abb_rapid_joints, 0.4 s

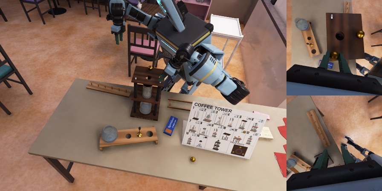R joints 146 42 -91 103 -63 103 -61, 446 -199 389, -1 -1 -100, -82 -58 1, 42. L joints 135 69 -74 124 113 -88 6, 406 249 383, 25 -35 -90, -82 -57 -1, 28. Torso joints 411. Base. Camera 881 766 993, -38 -55 -74, -85 52 5
T_ROB_R: MoveAbsJ [146.1,42.1,-91.1,103.5,-63.3,103.5,-61.1], vmax, fine, tool0;
T_ROB_R: g_MoveTo 42.0;
T_ROB_L: MoveAbsJ [135.3,68.9,-74.0,124.0,113.2,-88.1,5.9], vmax, fine, tool0;
T_ROB_L: g_MoveTo 27.8;
Set_torso [410.6];
Set_base [0.0,0.0,0.0];

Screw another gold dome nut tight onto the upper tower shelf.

T_ROB_L: MoveAbsJ [134.1,69.5,-74.3,125.0,112.1,-87.0,5.8], vmax, fine, tool0;
T_ROB_L: g_MoveTo 22.0;
Set_base [0.1,-0.1,0.0];
